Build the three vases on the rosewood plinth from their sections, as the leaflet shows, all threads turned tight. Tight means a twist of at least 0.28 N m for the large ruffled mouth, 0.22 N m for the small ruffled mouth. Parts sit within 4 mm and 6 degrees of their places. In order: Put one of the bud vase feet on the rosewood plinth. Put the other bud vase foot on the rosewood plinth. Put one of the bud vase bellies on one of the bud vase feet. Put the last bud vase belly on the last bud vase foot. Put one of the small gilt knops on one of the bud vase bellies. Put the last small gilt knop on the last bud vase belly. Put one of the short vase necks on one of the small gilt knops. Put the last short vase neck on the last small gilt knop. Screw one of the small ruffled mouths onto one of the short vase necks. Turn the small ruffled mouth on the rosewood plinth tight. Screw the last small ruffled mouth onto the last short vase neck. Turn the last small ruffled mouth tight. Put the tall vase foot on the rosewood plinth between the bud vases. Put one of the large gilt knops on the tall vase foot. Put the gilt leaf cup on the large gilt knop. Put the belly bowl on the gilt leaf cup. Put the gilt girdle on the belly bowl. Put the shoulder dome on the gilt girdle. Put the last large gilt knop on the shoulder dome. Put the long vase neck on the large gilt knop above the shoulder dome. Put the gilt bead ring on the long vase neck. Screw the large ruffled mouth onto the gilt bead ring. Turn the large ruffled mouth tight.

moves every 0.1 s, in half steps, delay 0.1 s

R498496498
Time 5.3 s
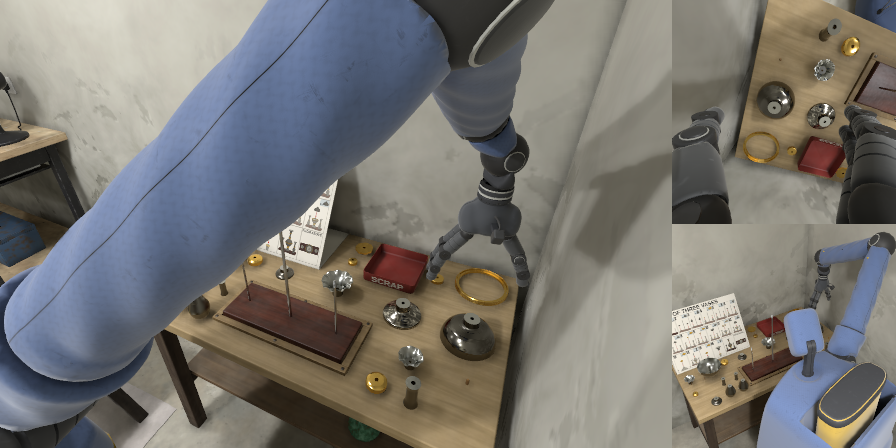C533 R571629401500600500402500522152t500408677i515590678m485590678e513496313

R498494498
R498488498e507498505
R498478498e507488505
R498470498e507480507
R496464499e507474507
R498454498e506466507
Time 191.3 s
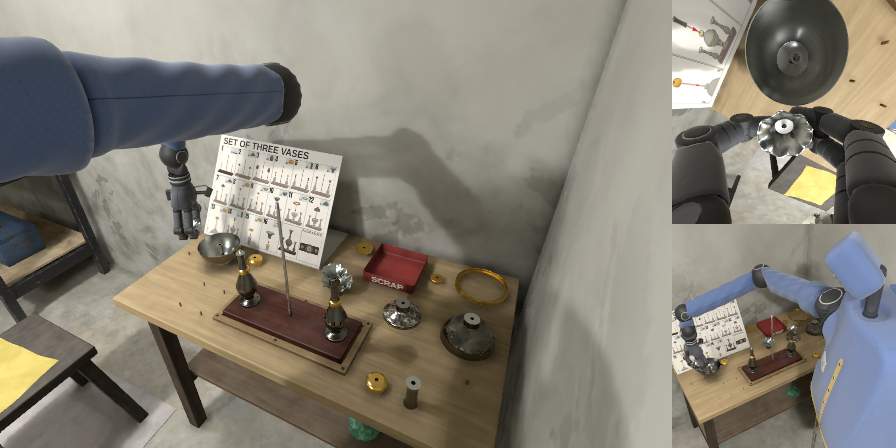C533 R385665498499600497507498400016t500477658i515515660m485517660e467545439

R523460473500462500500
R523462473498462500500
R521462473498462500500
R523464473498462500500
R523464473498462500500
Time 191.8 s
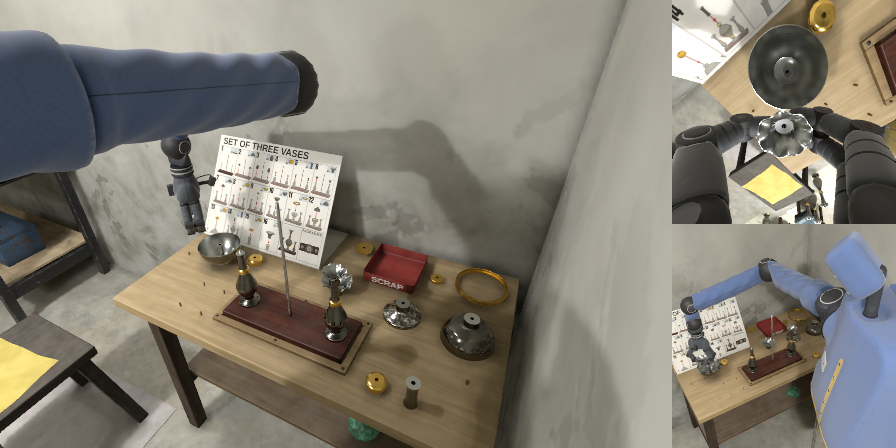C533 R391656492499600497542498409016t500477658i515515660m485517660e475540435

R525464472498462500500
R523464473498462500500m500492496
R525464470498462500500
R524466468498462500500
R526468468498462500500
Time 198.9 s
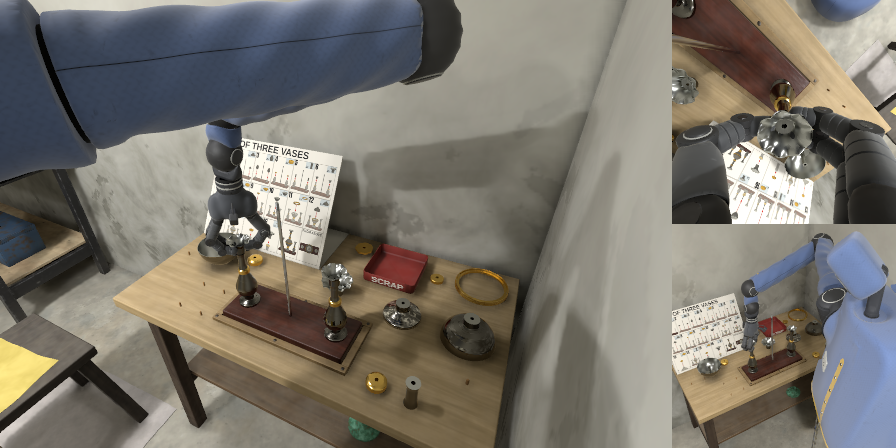C533 R436642443496600504402496481015t500478659i515515660m485517660e525515387

R501496496500592500500e495508507
R501496496500592500500
R499496496500592500500
R501496496500592500500
R501496496500590500500
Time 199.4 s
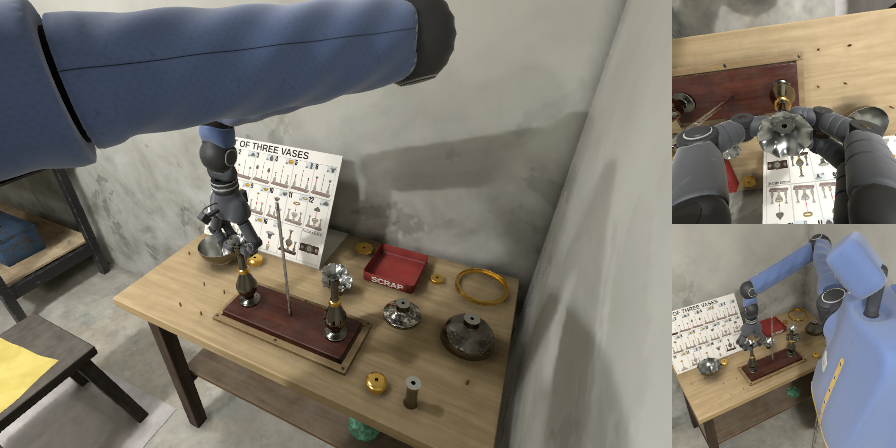C533 R436642443500600506426497568015t500478659i515515660m485517660e523516390

R499496496500592500500
R499496496500594500500e494510511
R499496496500596500500
R499496496500584500500
R499496494500548500500
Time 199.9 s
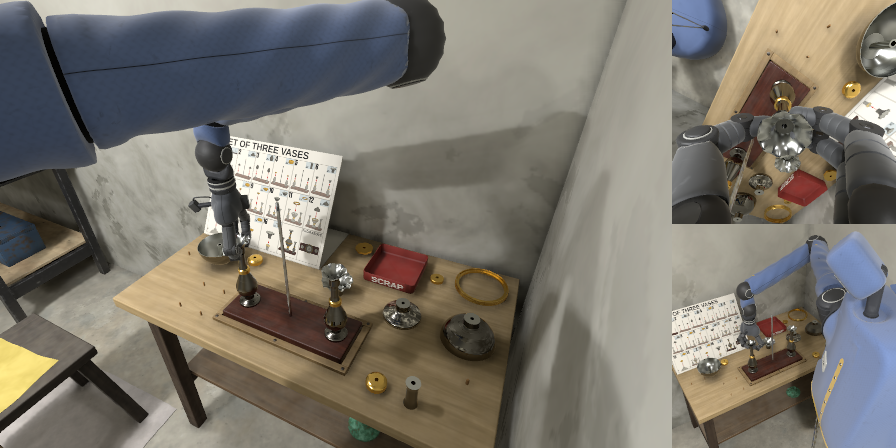C533 R436642443504600503503497600015t500478659i515515660m485517660e521517393

R499496494500516500500
hold
Rt500506497i500496499
Rt500504498i500498499m500494497
R501496496502496500500t500501500i500499500m500498500
R499496496502492500500t500499500i500501500m500501500
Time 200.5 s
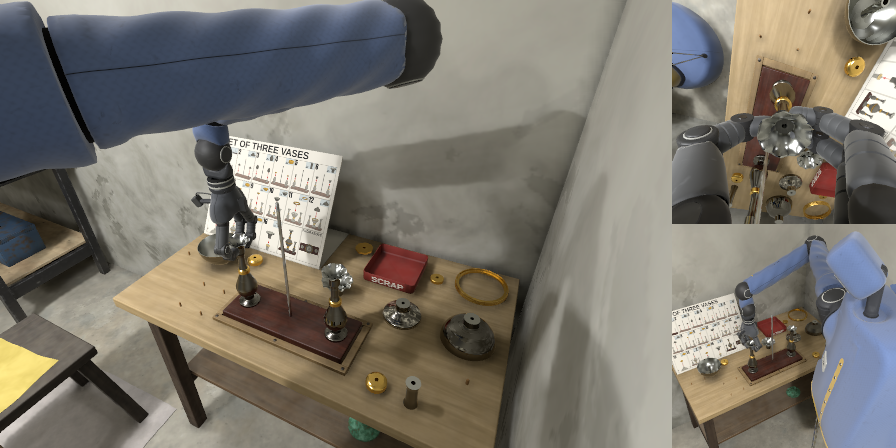C533 R436642443505600502524497597015t500478659i515515660m485517660e521517394

R499496496500484500500t500497500i500502500m500502500
R499498496500470500500t500496499i500504499m500503499
R501498496500444500500
R501496494500418500500t500499500m500502500
R499496496500408502500t500501500i500501500e514500481
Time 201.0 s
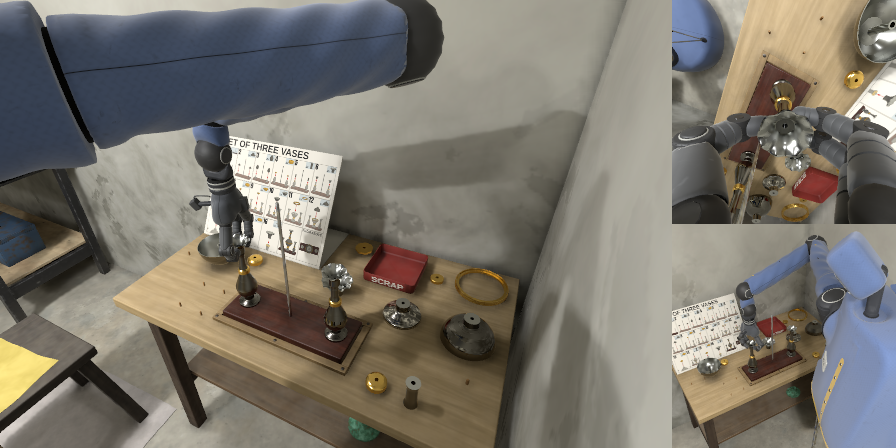C533 R436642443505600503500497600023t500474658i515519660m485521660e521517394

R499496496500406502500
R500496498500408502500t500501500
R501498496498408500500
R502496498498408500500
R502496498500408500500
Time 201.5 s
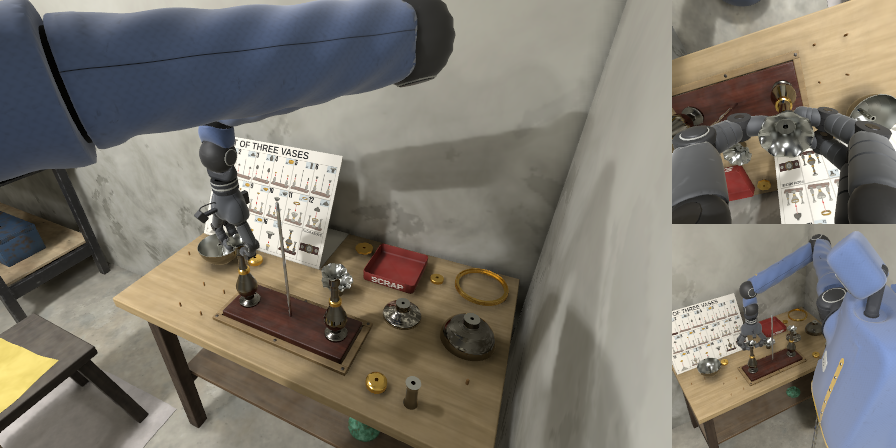C533 R436642442500600504425497566023t500475658i515520660m485522660e523516390

R502496498500408500500e506500491
R502496498500408500500
R500496498500406500500
R502498498500406500500
R500496500500406500500
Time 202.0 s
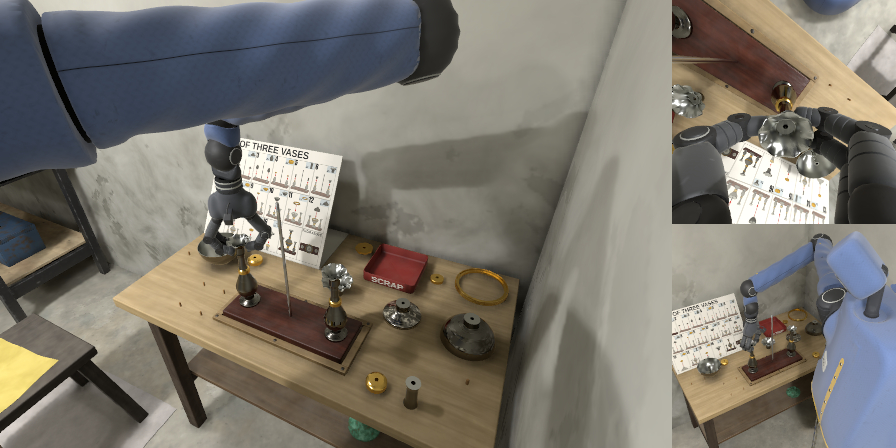C533 R437642442497600502401498486023t500475658i515520660m485522660e524515388

R500496498500406500500e498504502
R500496498500404500500
R500496500500404500500i500502500m500501500
R500498500500404498500t500501500
R498498498500404498500
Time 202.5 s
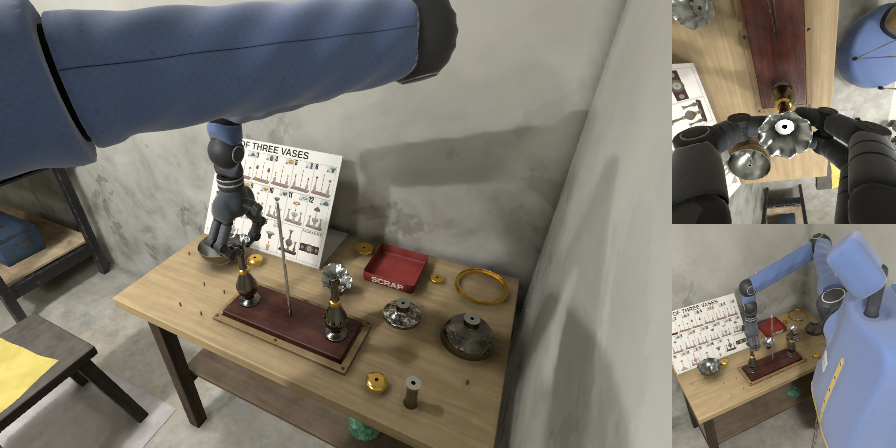C533 R437641443496600499447497415024t500475658i515520660m485522660e524515389

R498496498502402500500i500501500e495506507
R498496498502400500500
R498496498500400500500
R497498496500400500500
R497498496502400500500
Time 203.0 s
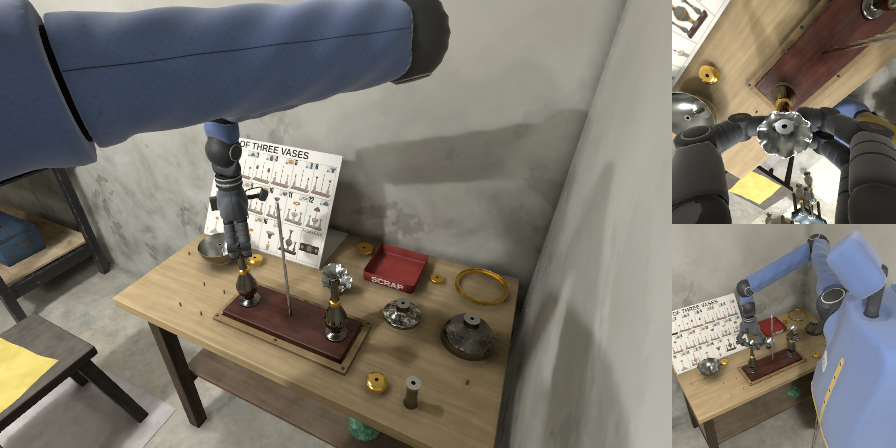C533 R437641443499600497535498406024t500475659i515522660m485523660e522515392

R497496496502400500500
R497496496500398500500e499504504
R497496496500400500500
R497496496502402500500
R497496496502402500500
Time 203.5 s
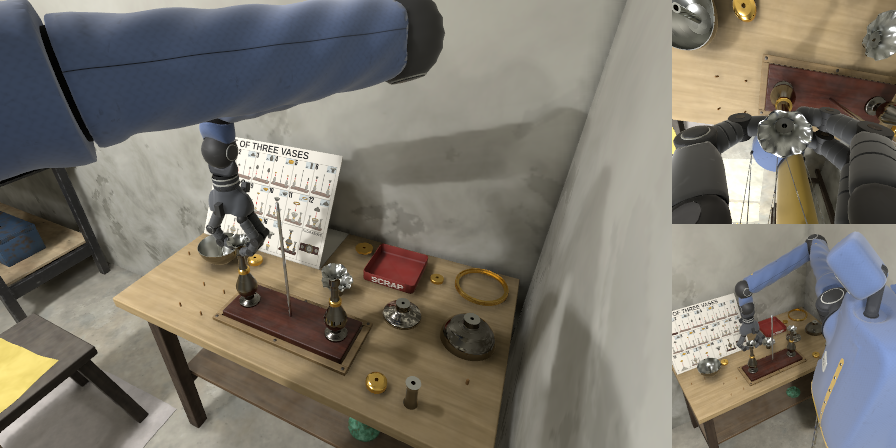C533 R436641443501600498596498471024t500475659i515522660m485523660e521516394

R499498496500404502500e505502495
R499498496500404502500
R499496496500404502500
R499496494500406500500
R499496496500436500500
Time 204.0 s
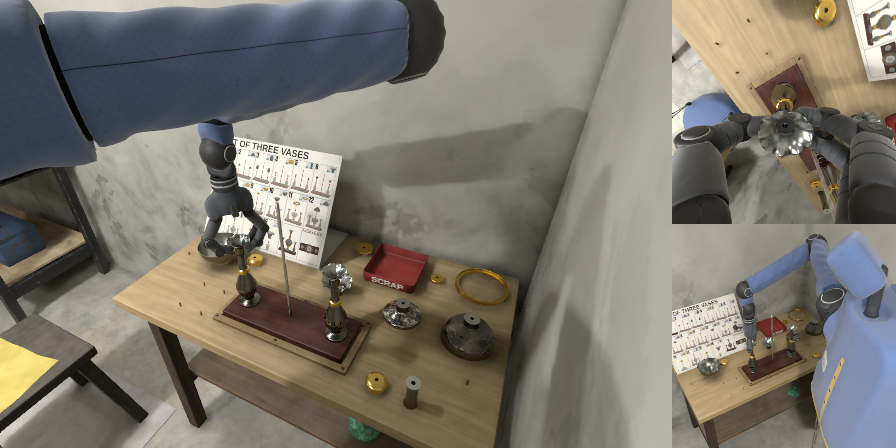C533 R436642443502600500582499557024t500475659i515522660m485523660e521515393

R499498496500474500500
hold
hold
Rt500503500i500498500m500497500
Rt500505500i500495500m500495500
R500496498500502500500t500505500m500495500
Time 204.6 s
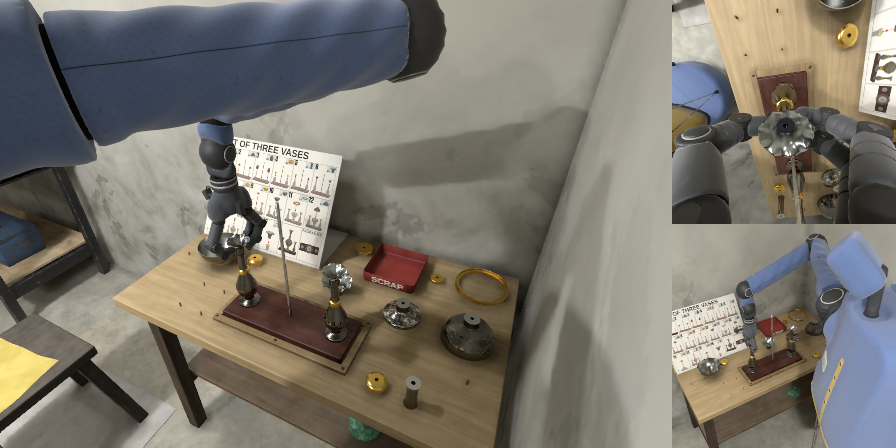C533 R436642443501600500563499578022t500477659i515521660m485522660e521515393

R500496498500504500500t500499500i500495501m500494500
R500496498502506500500t500500499i500500499m500498499
R500496498502510500500t500504497i500498498m500497497
R499496496500516500500t500508496i500497497m500496496
R497496496500526500500t500507497m500496497
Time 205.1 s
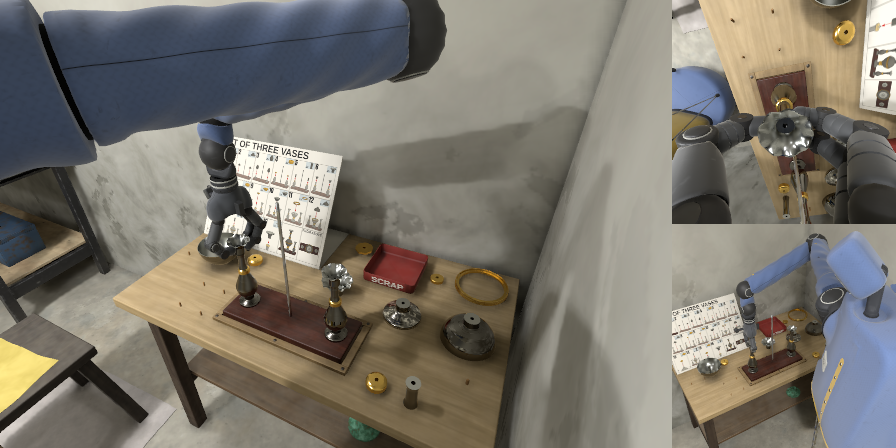C533 R436642443502600500567499574018t500478658i515518660m485519660e521515393

R498496498500552500500i500496499m500495498
R500494500500580500500i500496499m500494498e504504497
R500494500500594500500t500506497i500495498
R500496500500598500500
R500496500500598500500
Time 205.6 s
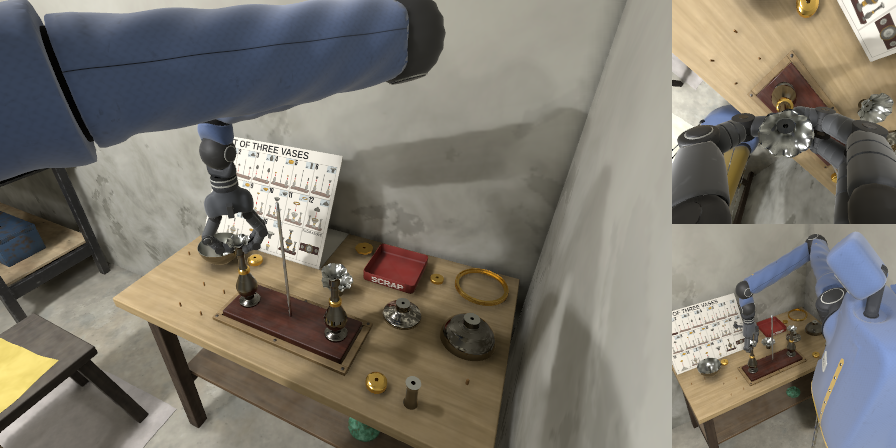C533 R436642443501600499598499521016t500479658i515517659m485518660e521516393

R500494500502598500500
R500494500502596500500
R500496500500596500500e504506497
R500494500500598500500
R502494500500598500500
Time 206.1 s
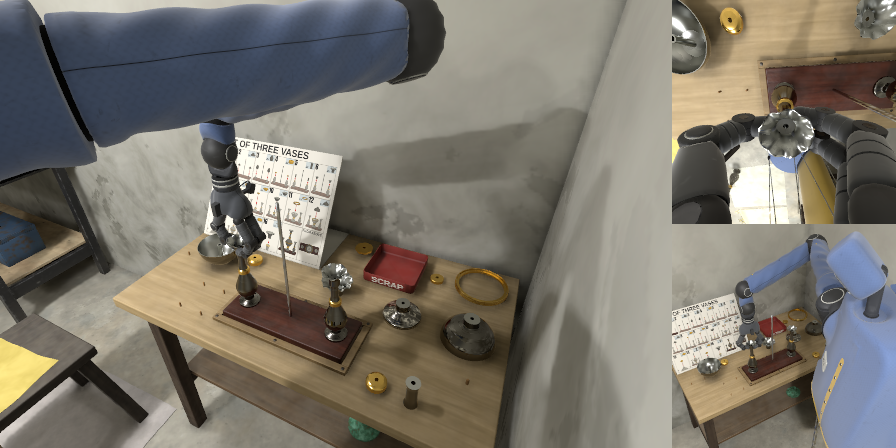C533 R436642443501600499577499437016t500479658i515517659m485518660e521516393

R502496500500596500500
R502496498500596500500
R502494498500598500500
R502494498500598500500e505504493
R502496498500596500500
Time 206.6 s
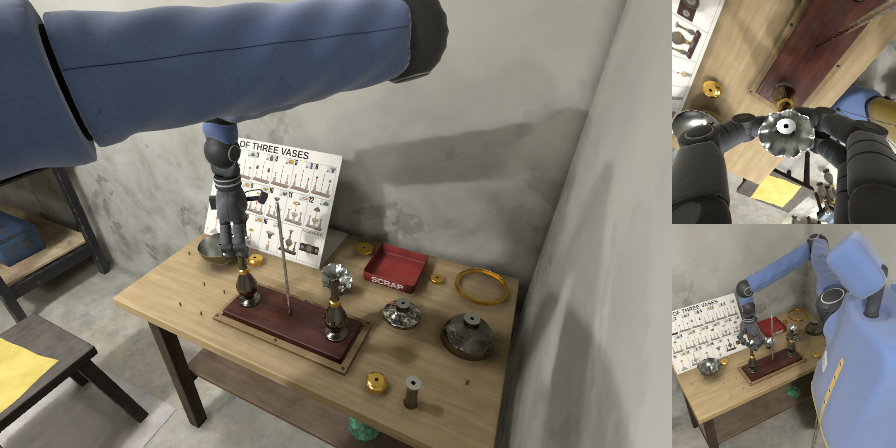C533 R437642444499600498499498400016t500479658i515517659m485519660e522515392

R501494496500596500500
R501494496500598500500
R501496496500596500500
R501494496500596500500
R501494496500598498500e504506497
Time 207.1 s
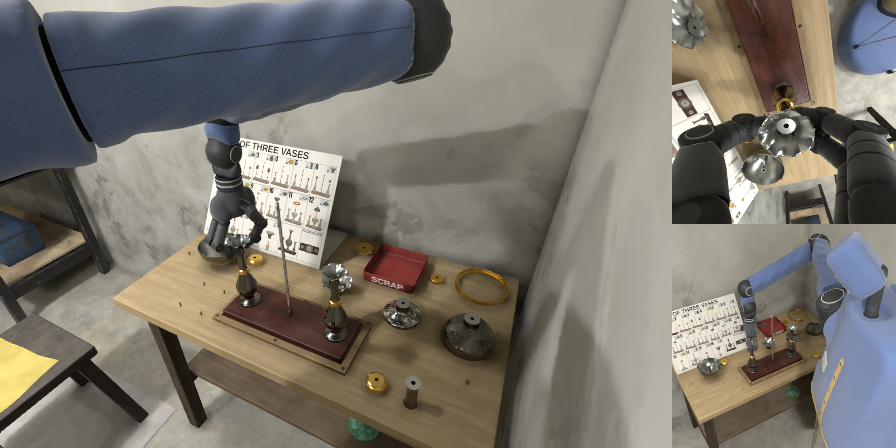C533 R437642443498600499422498438016t500480658i515517659m485519660e523515391

R501496496500596498500
R499496496500596500500
R499494494500598500500
R499494494500598500500
R499496496500596500500e502504498
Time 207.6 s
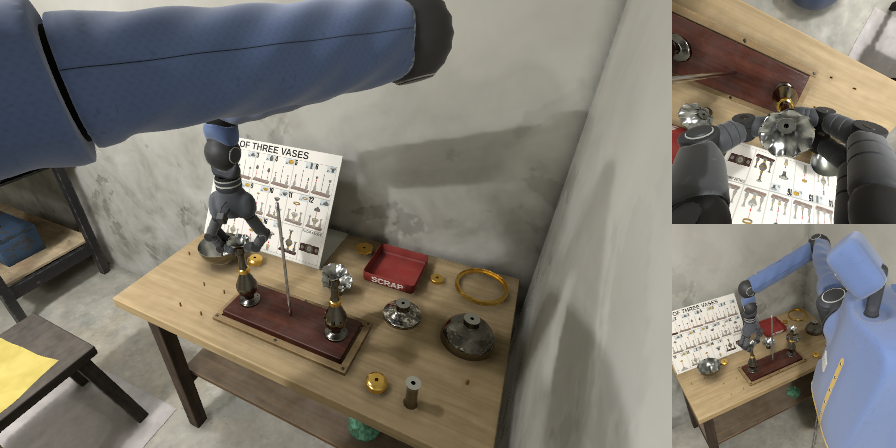C533 R437642443499600500401499514016t500480658i515517659m485519660e523515390

R499494496500596500500
R499494496500598500500
R497496496500598500500
R497494496500596500500
R497494496500596500500e502504500
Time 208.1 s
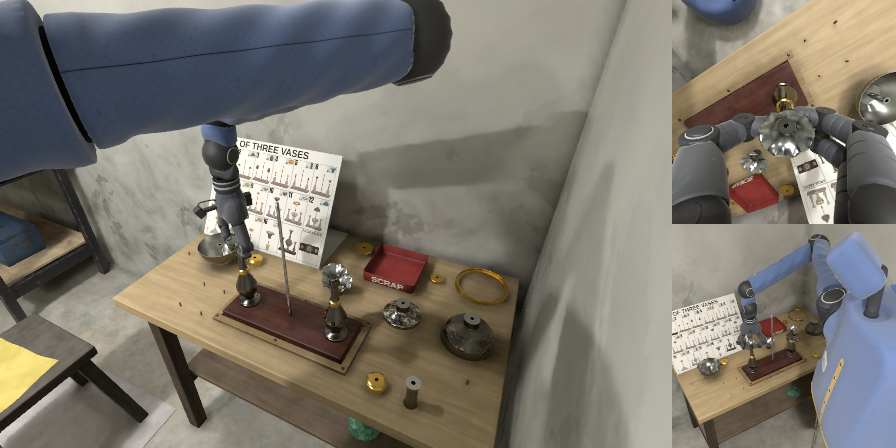C533 R437642442500600501457499590016t500479658i515517659m485518660e523516391

R497496496500596500500
R497494496500594500500
R499494496500564500500
R499496496500528500500
hold
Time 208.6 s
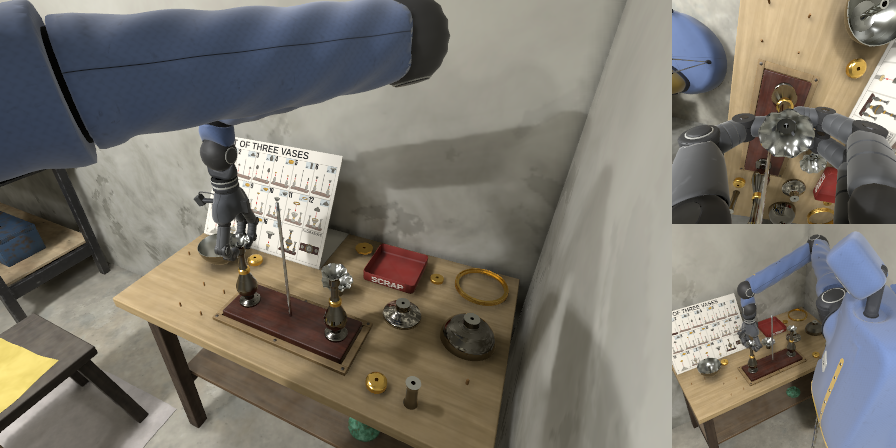C533 R436642442501600501528499596016t500480658i515517659m485518660e522516392

hold
R499494496500496500500t500505498i500496498
R499494496500492500500t500502499i500498499m500498499
R499494496500486500500t500499500i500501500m500501500
R499494496500476500500t500498500i500502500m500502500
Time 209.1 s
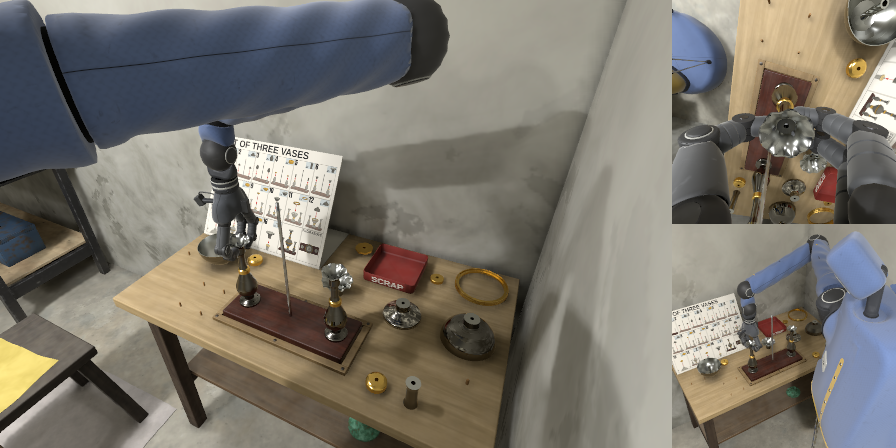C533 R436642442501600501525499597016t500479658i515518660m485519660e522516392

R502496498500448500500t500497500i500503500m500503500
R502496498500420500500e507502493
R502496498500406500500
R502496498500402500500
R502498498500402500500
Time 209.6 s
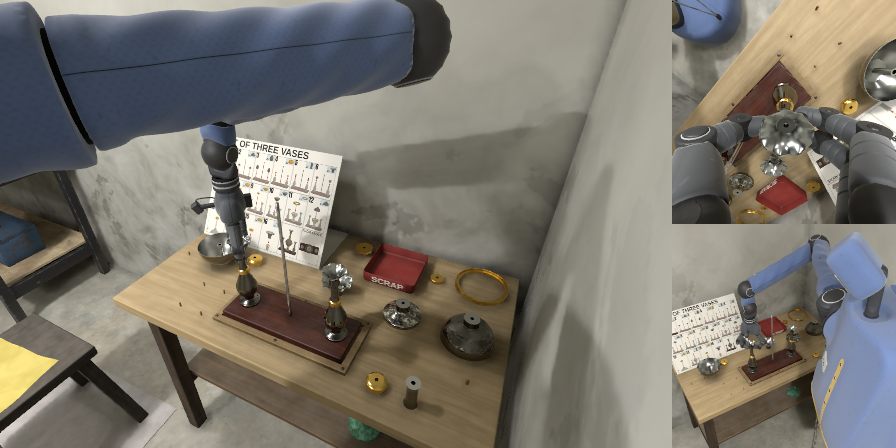C533 R437642442500600501464499593023t500476658i515521660m485522661e523516391

R500498498500404500500m500501500
R500496498500402500500e505500495
R500496500500404502500i500501500
R500496500500402502500
R502498498500404500500
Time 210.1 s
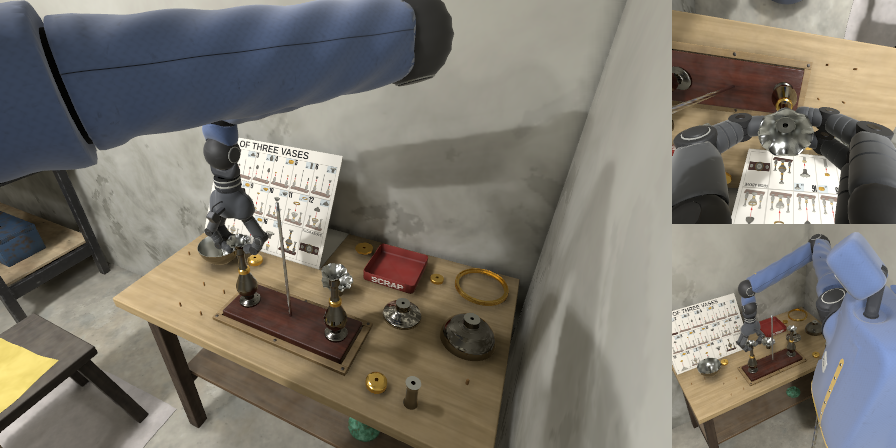C533 R437642443499600500405499531024t500476658i515522660m485523661e523516390

R500496500502404500500e500502500
R500496500500402500500
R500496500500402500500
R500498498500404500500
R498498498500404500500
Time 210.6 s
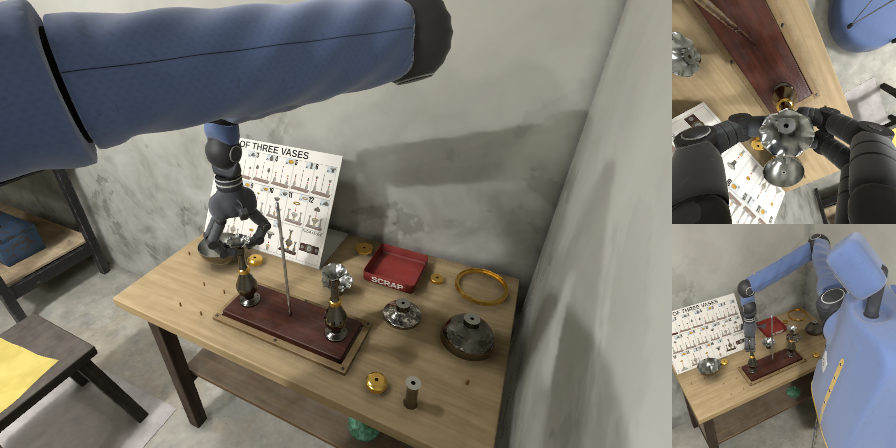C533 R437642443499600499417499445024t500476658i515522660m485523661e523515391

R498498498500404500500e499504504
R498496498500402500500
R498496498500404500500
R498496498500402500500
R498496498500402502500
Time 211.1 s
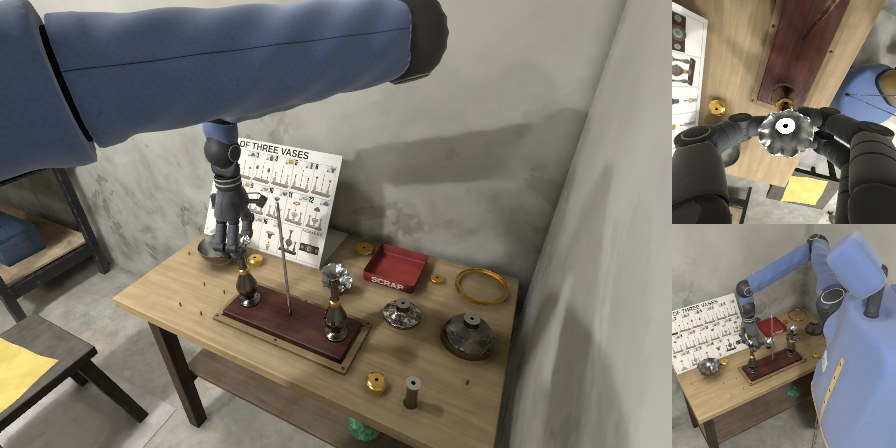C533 R437642444500600498491498400024t500476658i515522660m485523661e522515392

R497496496500404502500e502506500
R497498496502404500500
R498496498502404500500
R499498496500404500500
R497496496500402500500
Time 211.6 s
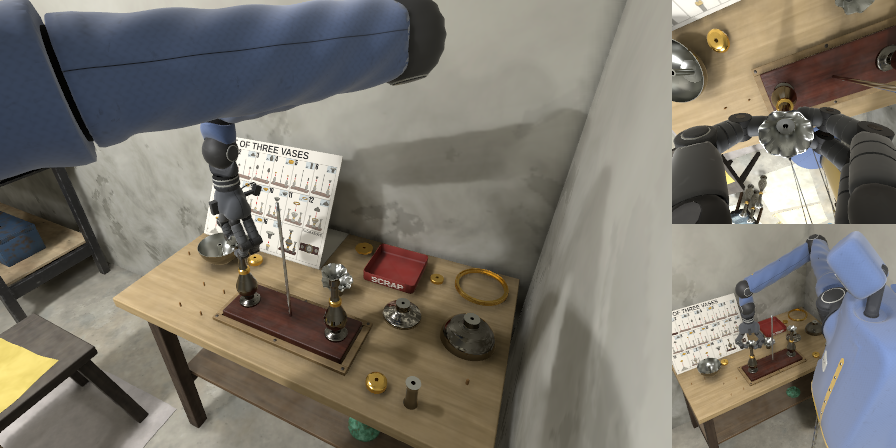C533 R436642444501600498572498430024t500476658i515522660m485523661e521516393

R497496496500404500500
R497496496500404500500
R497498496500404500500e502502500
R499498494500404500500
R499496494500404502500
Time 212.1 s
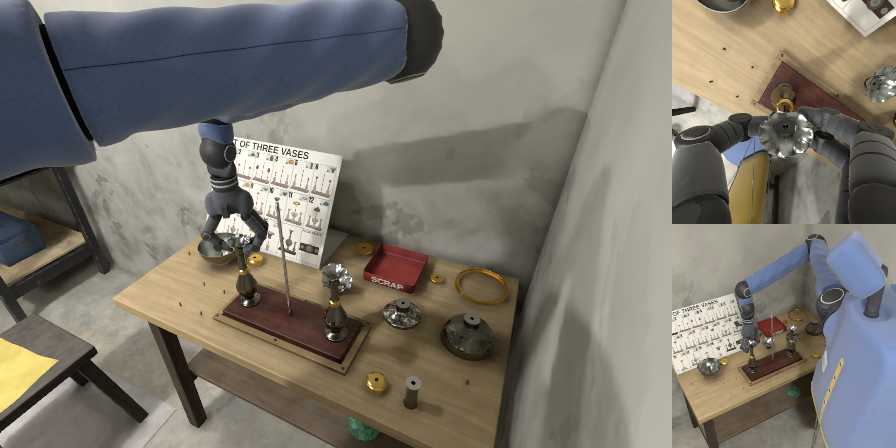C533 R436642443502600499599498512024t500476658i515522660m485523661e521516394

R499496496500404502500
R501498496500406500500
R501498496500436500500e502504498
R499496496500474500500
hold
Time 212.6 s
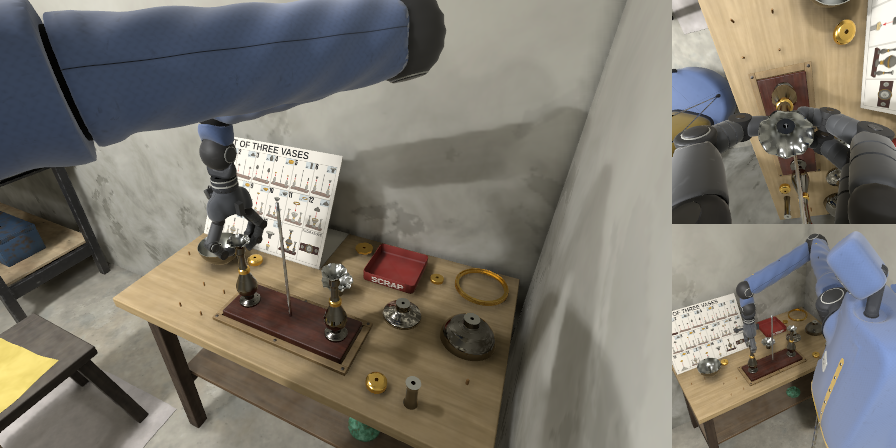C533 R436642443501600500567499574024t500476658i515522660m485523661e521515393

hold
Rt500503500i500498500m500497499
Rt500505500i500495500m500494499
R498496498500502500500t500505500
R500496498500504500500t500499500i500495500m500499500
R500496498500506500500t500499500i500500499
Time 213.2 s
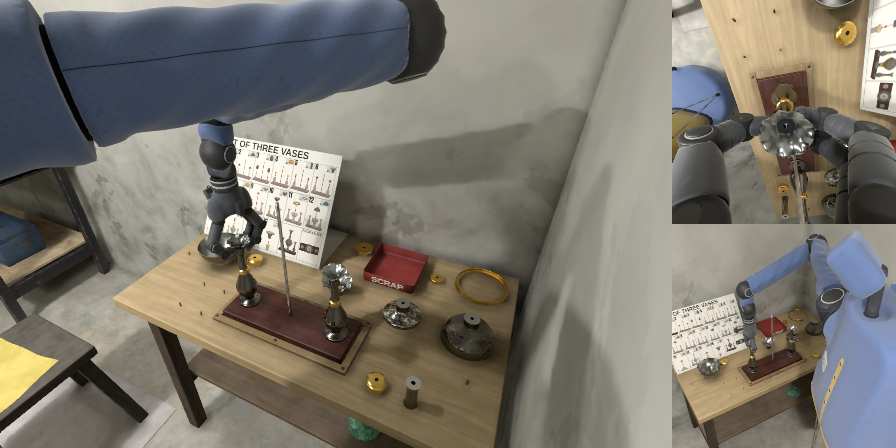C533 R436642443501600500566499576018t500478659i515519660m485520660e521516393

R500496498502510500500t500502498i500499499m500497498
R498498498502516500500t500506497i500498498m500495498
R500496498500526500500
R500496498500552500500i500497499
R498496500500580500500m500495498
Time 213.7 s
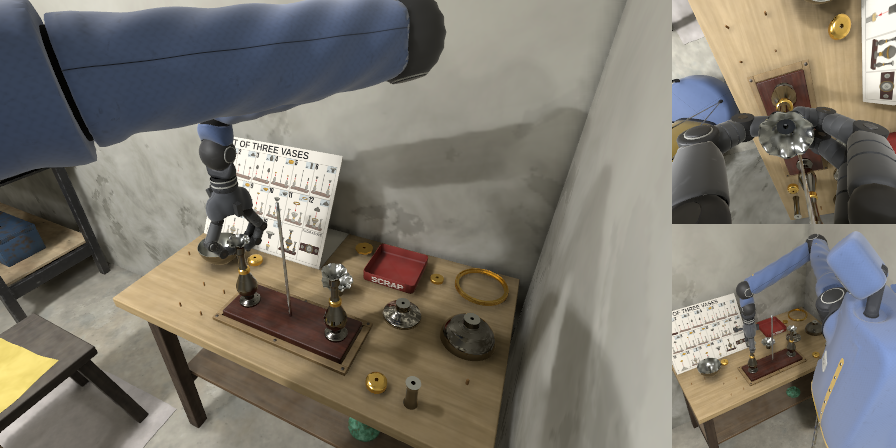C533 R436642443501600500573499569017t500479658i515518659m485519660e521515393

R498496500500594500500t500505498i500497499
R500496500500596500500t500506498i500497499m500494498
R500496500500596500500t500507497i500496499e504504497
R500496500500598500500
R500496500500598500500t500507497i500495499m500493497
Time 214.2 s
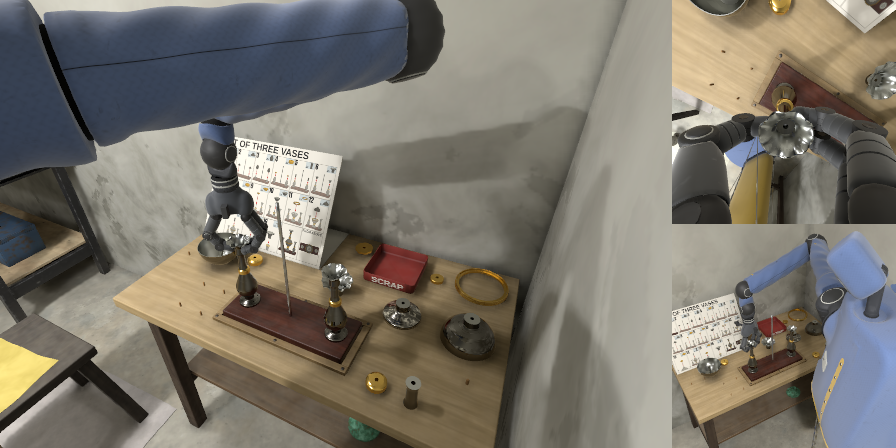C533 R436642443501600499600499491016t500479658i515517659m485519660e521516394

R502496500500600500500i500495498m500492497
R502496498500600500500
R502496498500600498500e504504497
R502496498500600498500
R500496498500600500500
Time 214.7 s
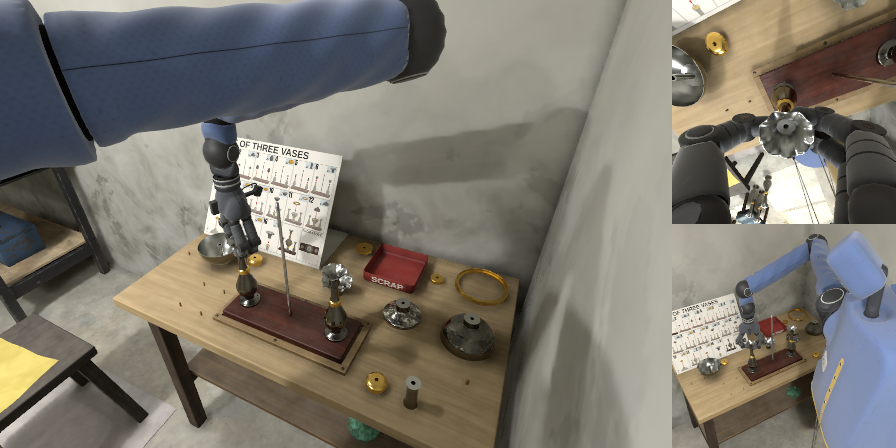C533 R436642444500600498554498416015t500480658i515516660m485519660e521516393

R502496498502598500500
R502496498502598500500
R501496496500596500500e505502493
R499496496500596500500
R499496496500598500500
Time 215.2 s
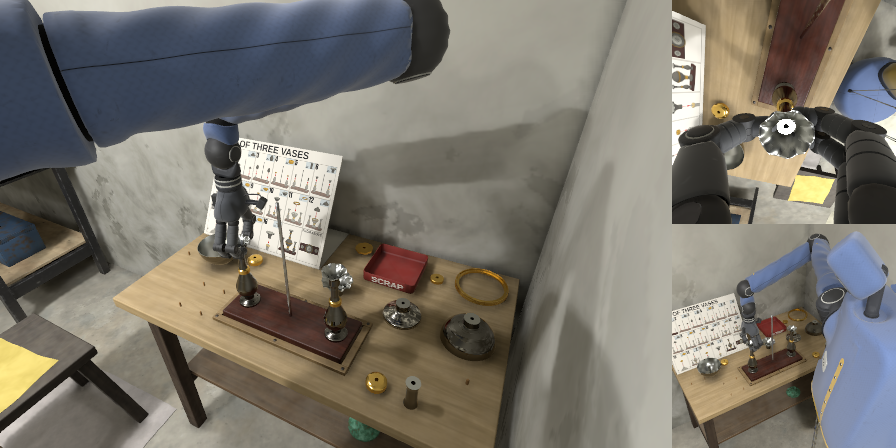C533 R437642444499600499476499403015t500480658i515516660m485519660e522515392

R499496496500598500500
R499496496500596500500
R499496496500596498500e504506497
R499496496500596498500
R497496496500596500500
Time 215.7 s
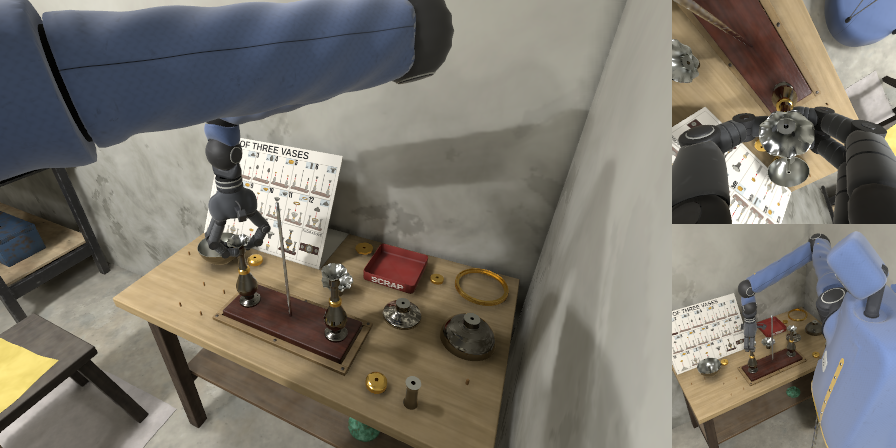C533 R437642443499600500406499466015t500480658i515516660m485519660e523515391

R497496496500598500500
R497496496500596500500
R497496496500598500500
R498496498500598500500e498506502
R498496498500596498500
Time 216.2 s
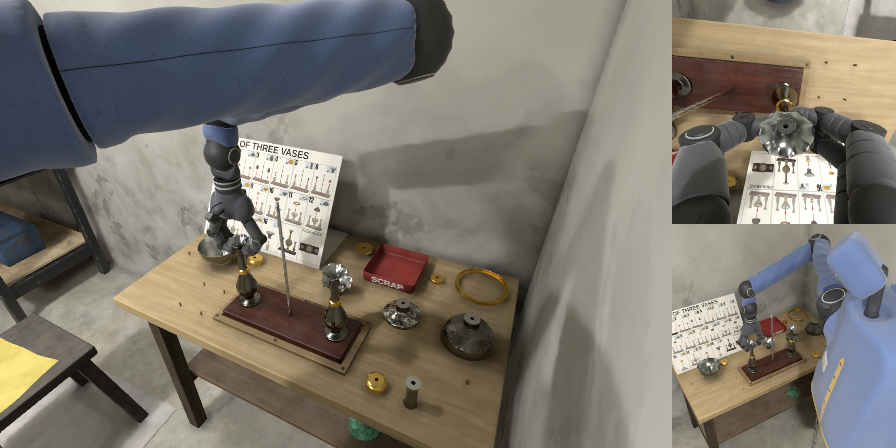C533 R437642443499600501414499552015t500480658i515516660m485518660e523515390

R498496498500596500500
R498496498500596500500
R498496498500596500500
R498496498500596500500e500508502
R498496498500592500500
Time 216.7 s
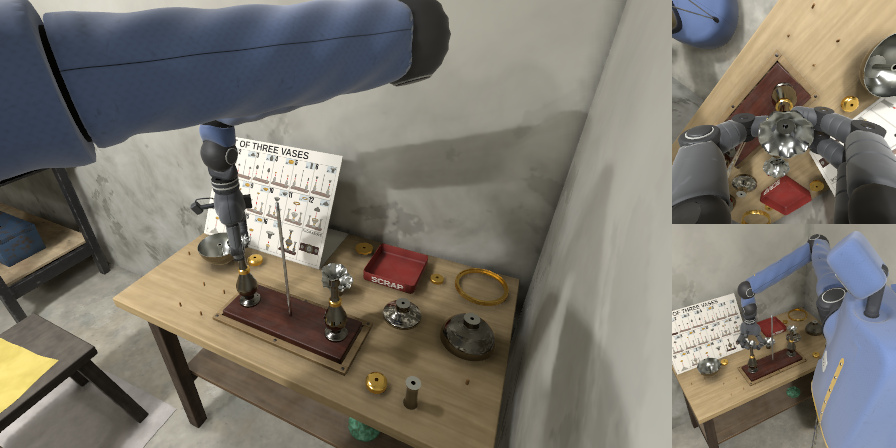C533 R436642443501600501486499599015t500479659i515516660m485518660e522516392

R498496498500558500500
R500496498500520500500
Rt500506497i500498499
Rt500507497i500497499m500493496
Rt500505497m500494497
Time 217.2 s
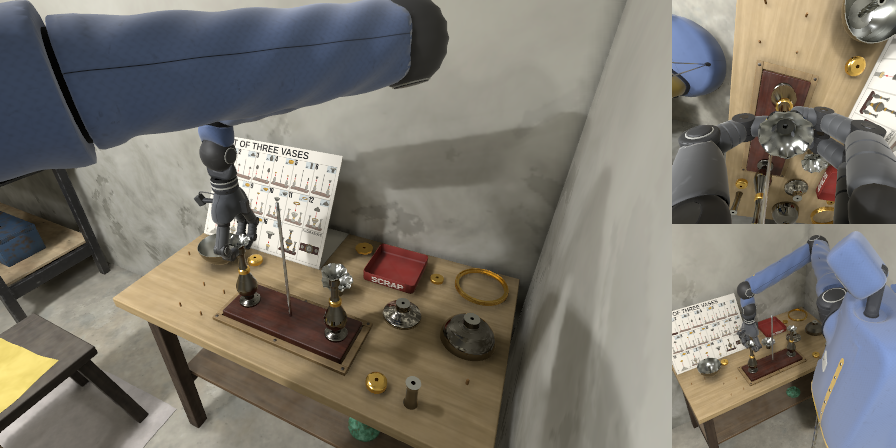C533 R436642443501600501529499596015t500479659i515516660m485518660e522517392

R500496498500498500500t500502499i500499499m500498499
R500496498500494500500t500499500i500501500m500501500
R499496496500486500500t500498500i500502500m500502500
R499496496500476500500t500497500i500504500m500504500
R501496496500448500500
R501496496500420500500t500498500
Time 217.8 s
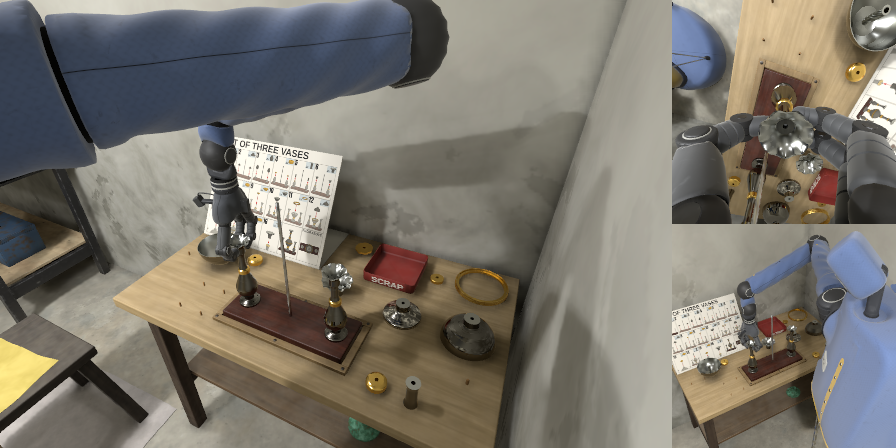C533 R436642443501600501519499598020t500477659i515518660m485520661e522517392

R501496496500406500500
R501496496500404500500t500501500i500502500e503502495
R502496498500404500500t500501500
R502496500500402500500
R502498498500404500500i500501500
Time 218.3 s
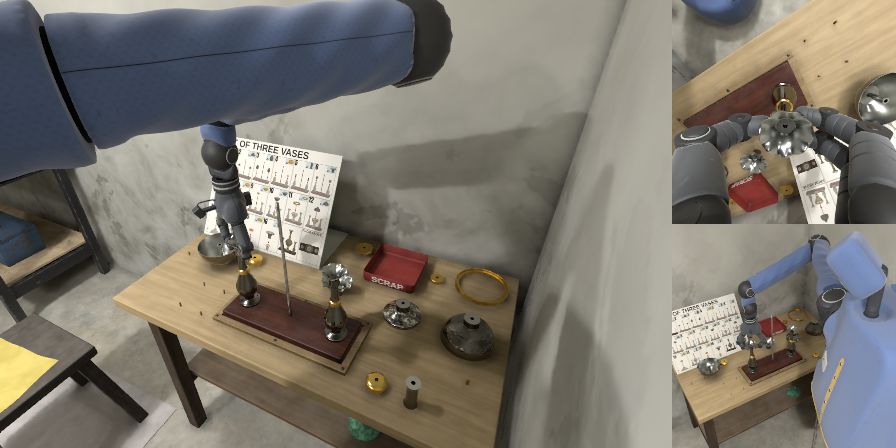C533 R437642443500600501441499581024t500476659i515521660m485523661e523516391

R500498498500402500500
R500496500500404500500e500502500
R502496498500404500500
R502496498500404500500
R500498500500404500500
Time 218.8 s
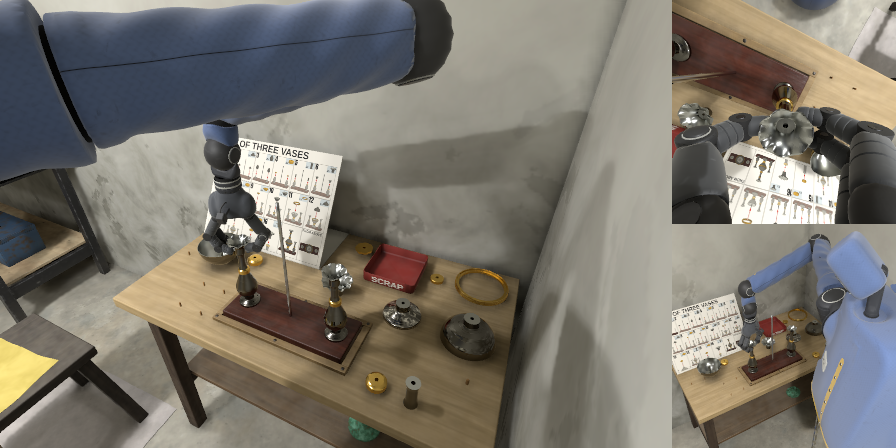C533 R437642443499600500400499505024t500476659i515522660m485523661e523516390

R500498500500404500500e502504500
R500496500500402500500
R498496500500402500500
R498498498500404500500
R498498498500404500500
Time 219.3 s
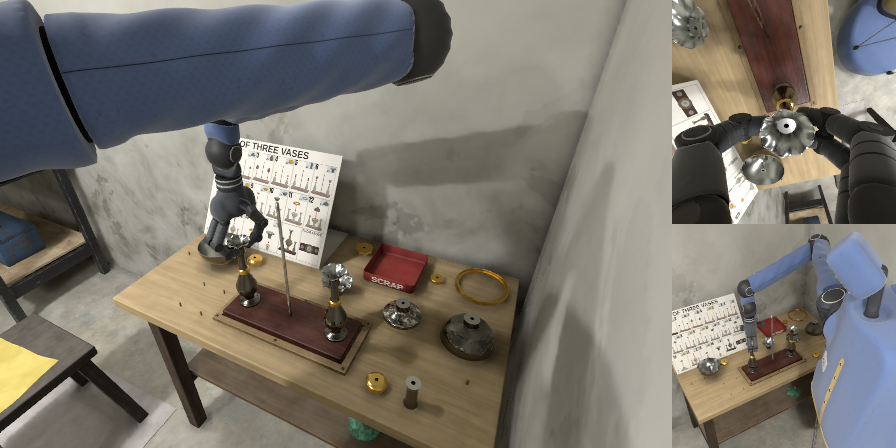C533 R437642443499600499434498425024t500476659i515522660m485523661e523516391

R498496498500402500500
R498496498500402500500
R498496498500404500500e502506502
R498496498500404500500
R498496498500404502500
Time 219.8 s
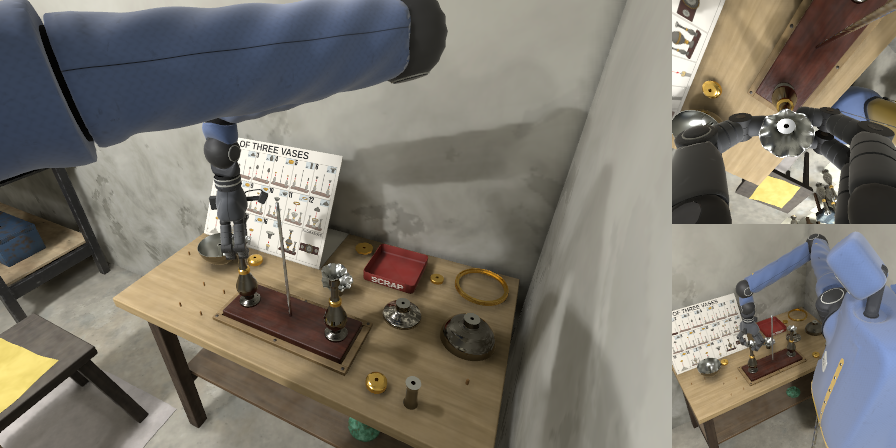C533 R437642444500600498517498401024t500476659i515522660m485523661e522516393

R499498496500404500500
R497496496502404500500
R497496496500402500500
R497496496500402500500
R497498496500404500500e504504499
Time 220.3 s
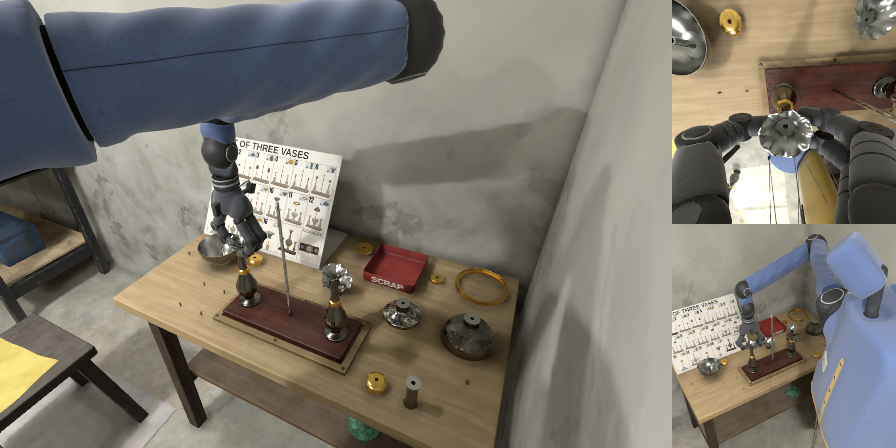C533 R436642444501600499583498444024t500476659i515522660m485523661e521516394

R497498496500404502500
R497496496500402502500
R499498494500404500500
R499496494500404500500
R499496496500406500500
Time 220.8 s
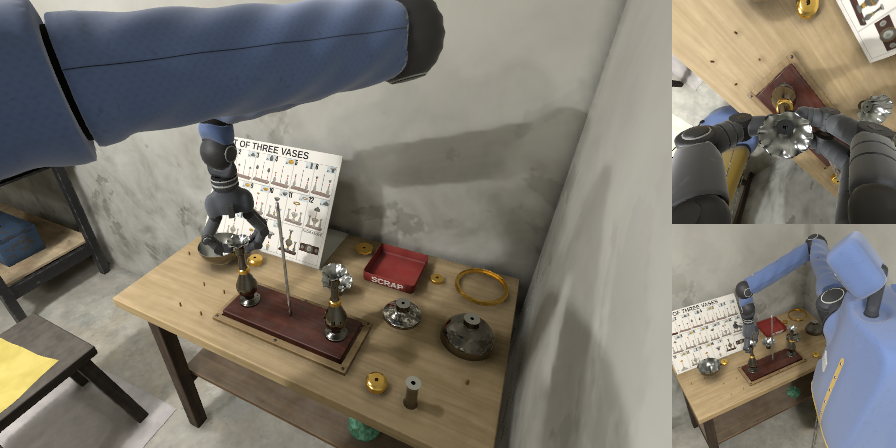C533 R436642443501600500592499538024t500476659i515522660m485523661e521516394

R501496496500434500500
R501498496500474500500
hold
hold
Rt500503500i500498500m500497500
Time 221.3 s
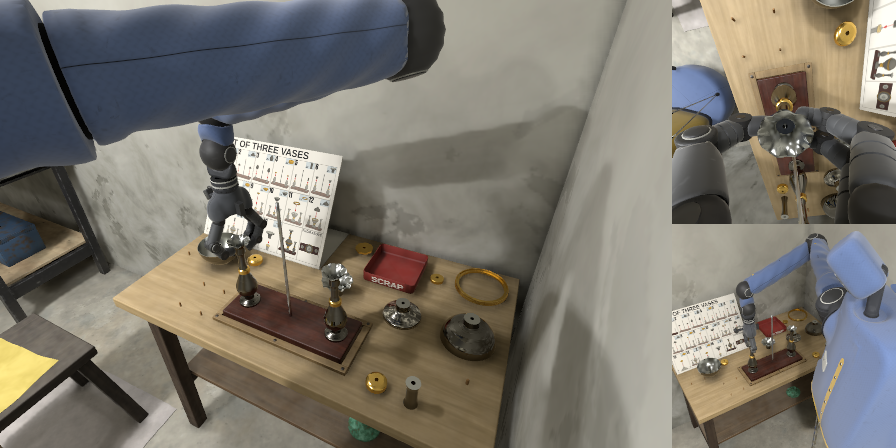C533 R436642443501600500565499576024t500476659i515522660m485523661e521515394

Rt500505500i500495500m500494500
R500496498500502500500t500501500
R500496498500504500500i500495500m500494499
R500496498500506500500t500499499i500495500m500500499
R500496498500510500500i500495500
R498496498502516500500t500502499i500500499m500497499
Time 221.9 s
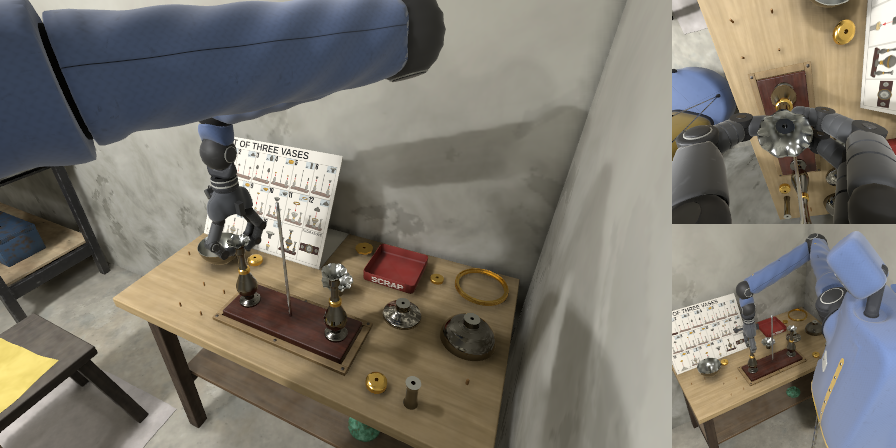C533 R436642443501600500567499574018t500476659i515517660m485518661e521515394

R498496498502526500500t500505498i500499499m500494498e504508497
R500496498500552500500t500507497i500498498
R500496498500580500500m500494497
R500496500500594500500t500506497i500496498m500493497
R502496500500598500500t500507497
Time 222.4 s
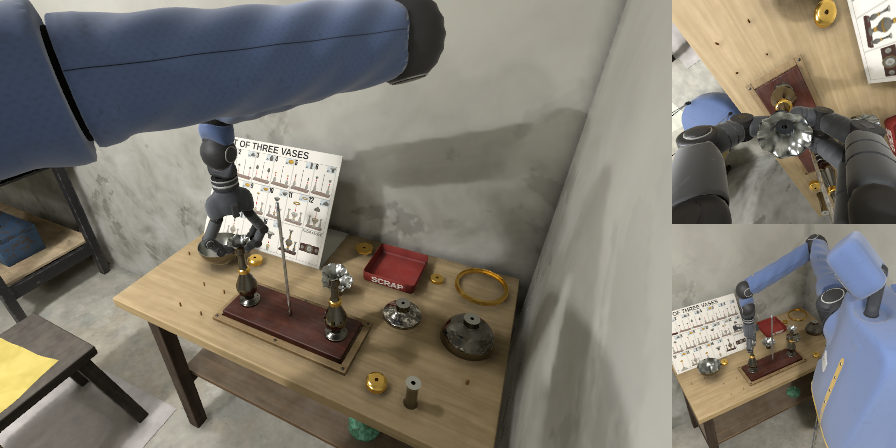C533 R436642443501600500590499543016t500478658i515515660m485518661e521516393

R502496500500598500500i500496498m500492497
R502496500500598500500
R502496500500600500500e505506495
R502496500500600500500
R502496500500602500500
